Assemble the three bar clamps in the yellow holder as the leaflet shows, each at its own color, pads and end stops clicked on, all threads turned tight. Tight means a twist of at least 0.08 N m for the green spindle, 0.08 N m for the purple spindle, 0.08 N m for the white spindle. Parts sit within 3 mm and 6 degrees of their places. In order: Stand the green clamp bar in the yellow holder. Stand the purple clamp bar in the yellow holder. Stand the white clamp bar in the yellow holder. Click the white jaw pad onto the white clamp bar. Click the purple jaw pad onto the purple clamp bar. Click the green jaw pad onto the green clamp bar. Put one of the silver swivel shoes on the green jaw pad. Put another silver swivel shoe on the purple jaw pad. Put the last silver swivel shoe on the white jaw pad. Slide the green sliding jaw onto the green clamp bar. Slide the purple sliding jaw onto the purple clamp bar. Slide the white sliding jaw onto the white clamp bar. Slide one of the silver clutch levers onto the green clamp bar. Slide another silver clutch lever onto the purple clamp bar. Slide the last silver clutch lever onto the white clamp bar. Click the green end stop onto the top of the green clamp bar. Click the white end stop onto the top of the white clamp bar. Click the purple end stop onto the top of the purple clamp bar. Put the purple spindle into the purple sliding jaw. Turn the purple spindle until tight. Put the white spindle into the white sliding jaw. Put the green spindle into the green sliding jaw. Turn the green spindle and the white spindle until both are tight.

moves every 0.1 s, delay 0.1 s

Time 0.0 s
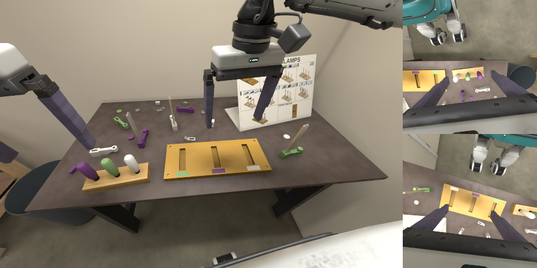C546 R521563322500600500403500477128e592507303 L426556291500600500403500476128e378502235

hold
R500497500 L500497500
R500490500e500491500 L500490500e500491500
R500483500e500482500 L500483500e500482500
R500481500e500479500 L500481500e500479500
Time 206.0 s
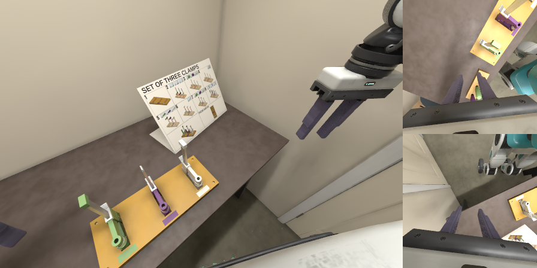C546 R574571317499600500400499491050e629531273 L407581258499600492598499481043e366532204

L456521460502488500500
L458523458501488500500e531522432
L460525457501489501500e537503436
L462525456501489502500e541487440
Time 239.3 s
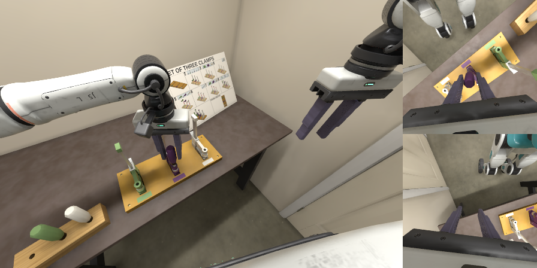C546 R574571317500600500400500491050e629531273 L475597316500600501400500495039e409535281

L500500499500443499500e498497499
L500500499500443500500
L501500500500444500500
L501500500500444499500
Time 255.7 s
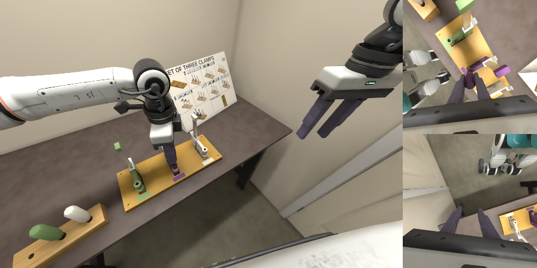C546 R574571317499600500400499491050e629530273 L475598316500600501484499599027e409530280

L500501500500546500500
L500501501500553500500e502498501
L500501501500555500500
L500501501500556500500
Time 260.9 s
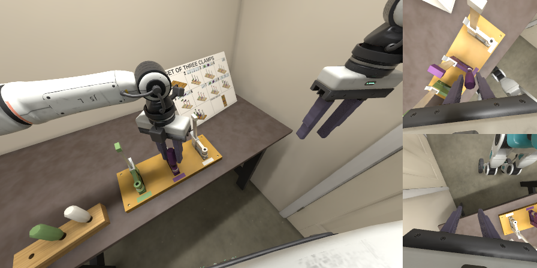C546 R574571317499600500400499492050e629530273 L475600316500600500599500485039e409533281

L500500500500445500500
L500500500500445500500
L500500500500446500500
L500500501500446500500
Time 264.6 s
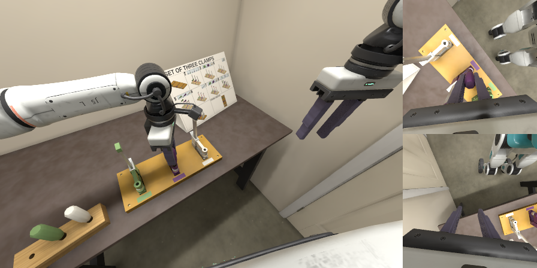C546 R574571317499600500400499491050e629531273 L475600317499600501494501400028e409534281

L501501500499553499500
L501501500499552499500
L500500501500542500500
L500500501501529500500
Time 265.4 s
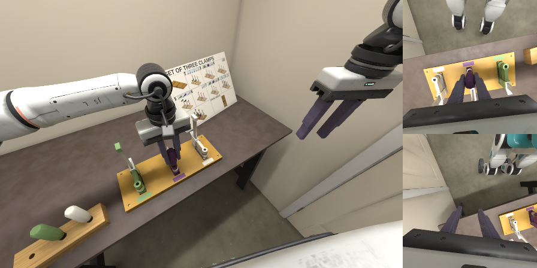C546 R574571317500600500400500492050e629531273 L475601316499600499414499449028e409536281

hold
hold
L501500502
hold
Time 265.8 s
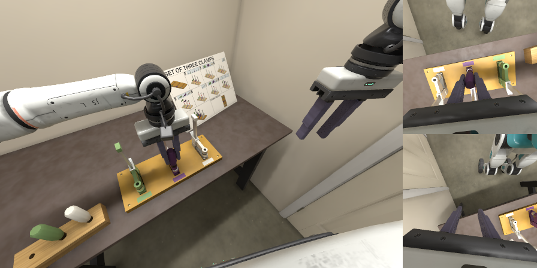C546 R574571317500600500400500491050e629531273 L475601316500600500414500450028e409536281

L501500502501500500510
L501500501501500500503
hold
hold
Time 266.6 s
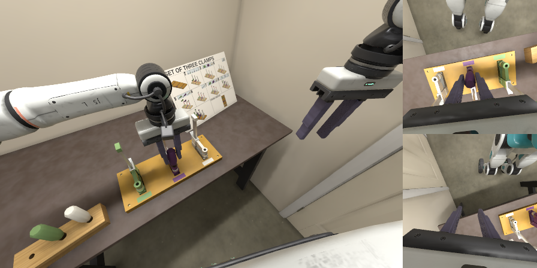C546 R574571317500600500400500491050e629531273 L475601317500600500414500450044e409536281

hold
hold
L500489500
L499476499500499500511
L496465497500497499500
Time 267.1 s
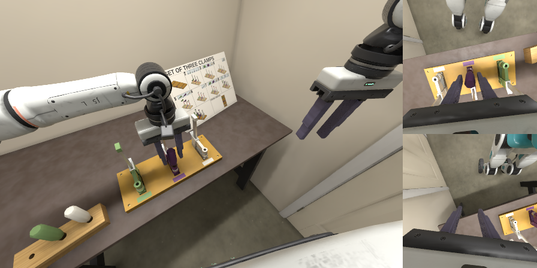C546 R574571317500600500400500491050e629531273 L475599317500600500414500450045e409535281

L492461494500494500500
L485470489500490500500
L477484484500485500500
L467496478500478500500
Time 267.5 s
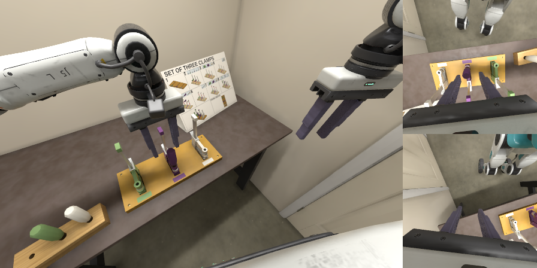C546 R574571317499600500400499491050e629531273 L471584314500600501419500442056e405527278

L459503472499473500500e461499472
L455506468499470500500e456501464
L452507466499468500500e457502458
L450508465499467500500e459504452
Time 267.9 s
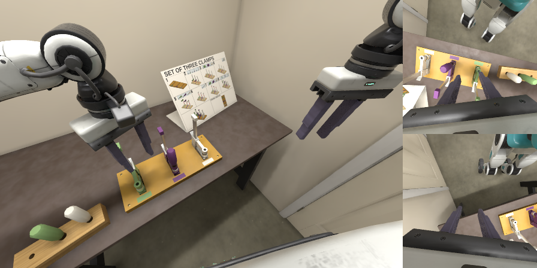C546 R574571317499600500400499491050e629531273 L457584304500600501442501418056e389527266

L451507465499467500500e463506448
L451508465499467500500
L452509467499468501500
L458509471499472501500
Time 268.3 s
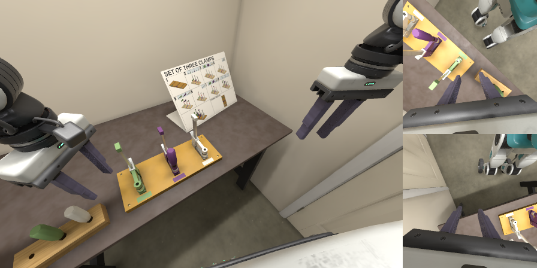C546 R574571317499600500400499491050e629531273 L435587288501600501489501401056e372530241

L467510476499477500500
L479511485499486500500
L490511493499493501500
L496507498
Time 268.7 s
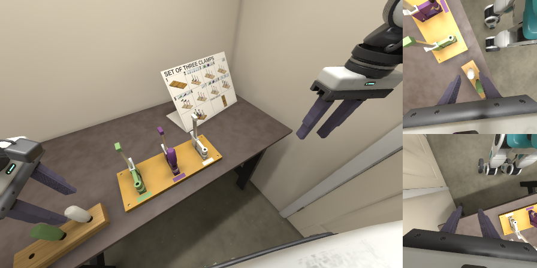C546 R574571317499600500400499492050e629531273 L418592276501600501530501405056e366534222

hold
hold
hold
hold
L500506500
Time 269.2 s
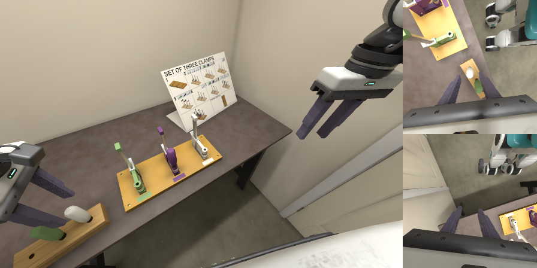C546 R574571317500600500400500492050e629531273 L417593275500600500532500405056e366534221

L500513500
L500520500
L500524500500500499500
L500524499
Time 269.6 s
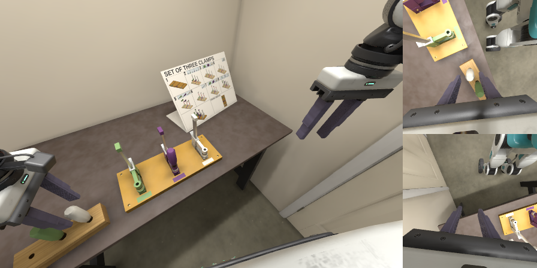C546 R574571317499600500400499491050e629531273 L417600275500600500532500405056e366536221

L500522500
L500517500
L500511500
L500505500
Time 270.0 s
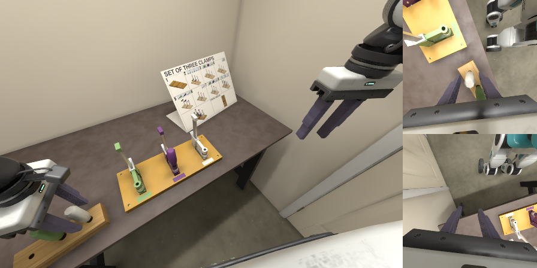C546 R574571317499600500400499491050e629531273 L417609275501600500532500405056e366539220

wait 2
L500500500500500500460
L500500500500500500460
L500500500500500500460
hold
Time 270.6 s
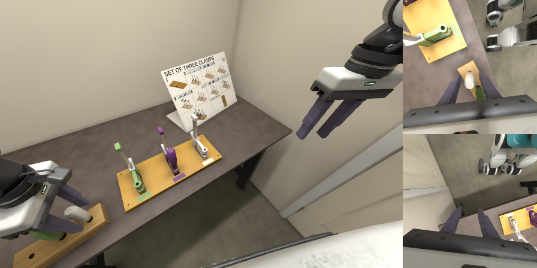C546 R574571317499600500400499491050e629531273 L417610275500600500532500405048e366539220

L500500500500500500463
hold
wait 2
L500491500
L500481500
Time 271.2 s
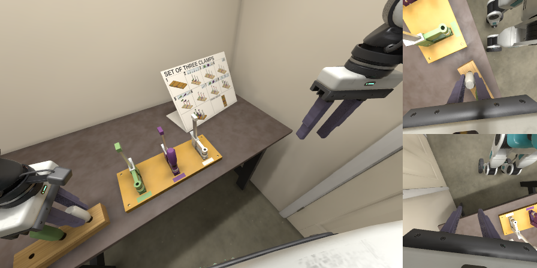C546 R574571317500600500400500491050e629531273 L417609275501600500532500405027e366539220

L501476501
L505474503500497500500e502490508
L516472510500489500500e505488524
L528472517500481500500e510485540
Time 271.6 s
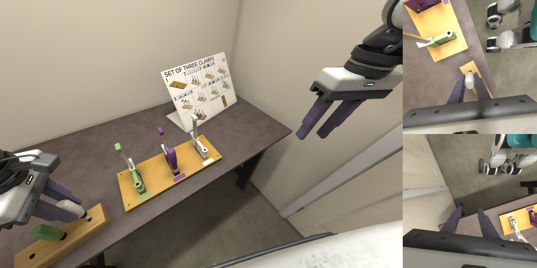C546 R574572317500600500400500491050e630531273 L419599276501600500536500407027e366537221

L540478521499474500500
L548485522500469500500
L552490522500467500500
L554492522500466500500
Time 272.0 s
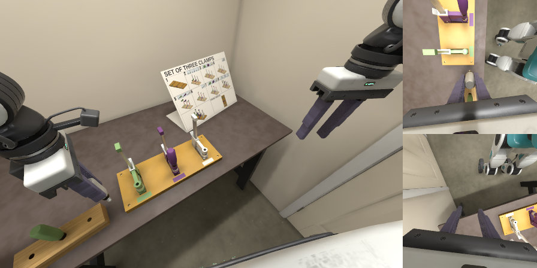C546 R574571317500600500400500491050e629531273 L434590284500600500566500425027e372530243

L554493521501466499500
L554493521501467499500e540484541
L553493522501466499500
L553493523501466500500
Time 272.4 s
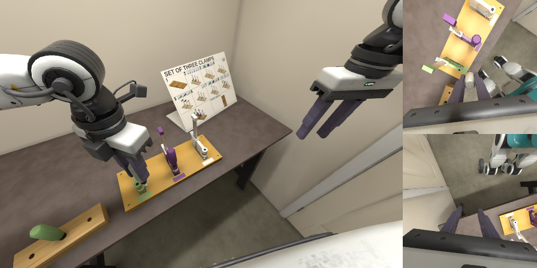C546 R574571317500600500400500492050e629530273 L458587294500600499594500467027e389524265

L551493527501466499500
L548493530501466499500
L545493534501467499500
L543494538501467499500
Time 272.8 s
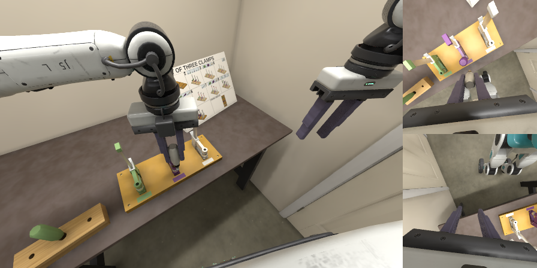C546 R574571317500600500400500491050e629530273 L483583308500600499597500525027e411519279

L538496543501467499500
L532499546501468500500
L524507541501474500500
L516515533502481500500
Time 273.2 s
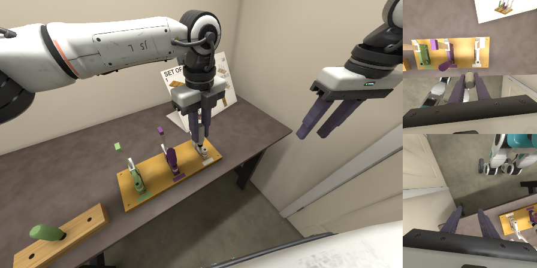C546 R574571317500600500400500491050e629530273 L499582326500600498574501567027e434518285

L507518521502489499500
L501518510
L499512504
hold
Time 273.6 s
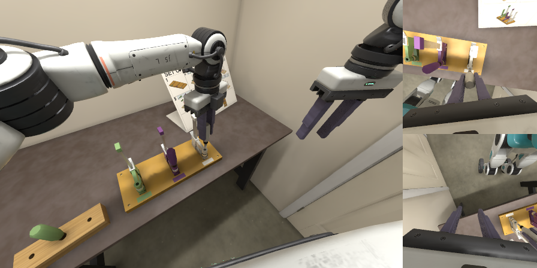C546 R574571317500600500400500491050e629531273 L503589333501600500564500577027e443523287

hold
hold
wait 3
L499503501500499501500
L499506501
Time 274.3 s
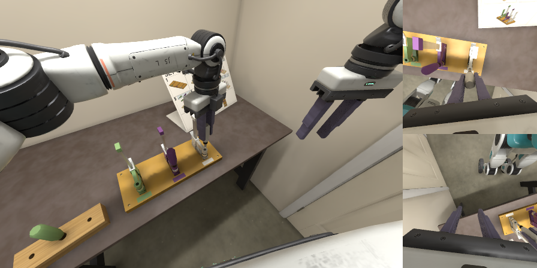C546 R574571317499600500400499491050e629531273 L503590334501600500564499577027e443523287

L499508501
L499508501
L499507500
L500505500
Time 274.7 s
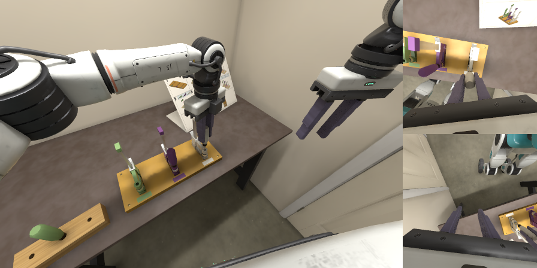C546 R574571317500600500400500491050e629531273 L502594334500600500563500577027e443525287

L500503500
L500502500499499500500
L500501500
hold
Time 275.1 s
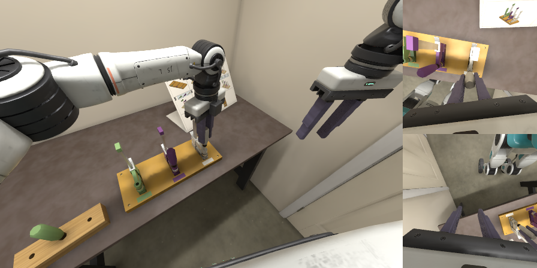C546 R574571317499600500400499491050e629531273 L502594334500600500563500578027e443525288

L500501500499503500500
L500502500499516500500
L500502500499532499500
L499502499499544499500
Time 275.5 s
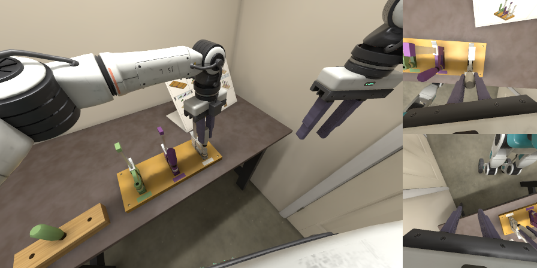C546 R574571317499600500400499491050e629531273 L502594334499600500575500566027e444525288

L499502499499552500500
L500502500499555500500
L500502500499556500500
L500502500499556500500
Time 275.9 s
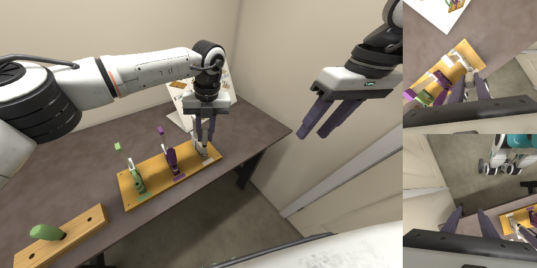C546 R574571317499600500400499491050e629531273 L502595334499600500600501493027e443527288

L499502500499556500500
L499502500499556500500
L499502500499556500500
L499502500499556500500
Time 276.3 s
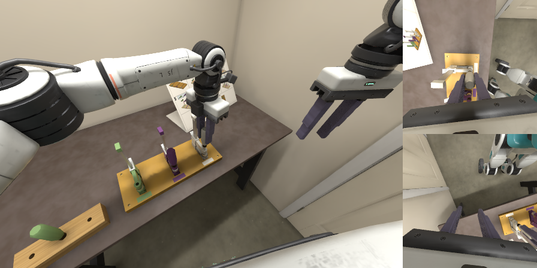C546 R574571317499600500400499491050e629531273 L502595334499600500561501420027e443528288

L500501500499556500500
L500501500499555500500
L500501500499555500500
L500501500499555500500
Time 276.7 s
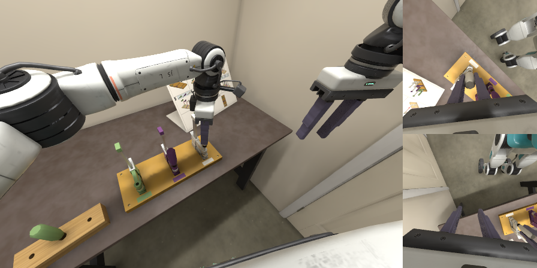C546 R574571317499600500400499491050e629531273 L502595334499600500480500402027e443529288

L500501500499555500500
L500501500500556500500
L500501500500556500500
L500501500499555500500
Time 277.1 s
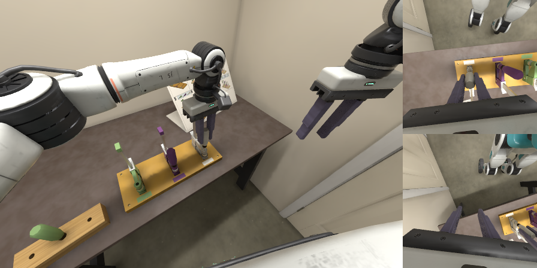C546 R574571317499600500400499491050e629531273 L502595334499600500419500442027e443530288

L500501500499555500500
L500501500500555500500
L500501500500553500500
L500501501499542500500
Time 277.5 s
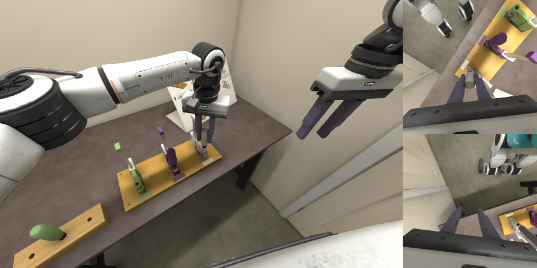C546 R574571317499600500400499491050e629531273 L502595334499600501403499523027e442531288

L500501501499529500500
L500501500500515499500
L500501500500505499500
hold
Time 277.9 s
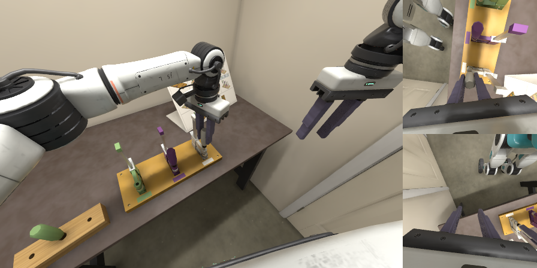C546 R574571317499600500400499491050e629531273 L502595334500600500424500565027e442531288

hold
L500501500500499500517
hold
hold
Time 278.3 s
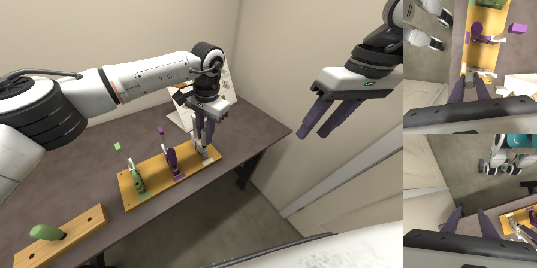C546 R574571317499600500400499491050e629531273 L502595334500600500424499565027e442531288

hold
hold
L501500500
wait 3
L498493497500498500500
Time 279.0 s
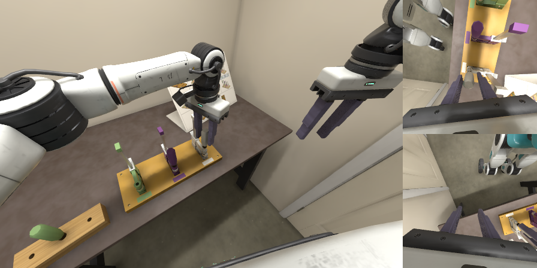C546 R574571317499600500400499491050e629531273 L502596334500600500423500564044e443531288

L496485493500495500500
L490481485500487500500
L484481476500478500511
L478480470500471500500
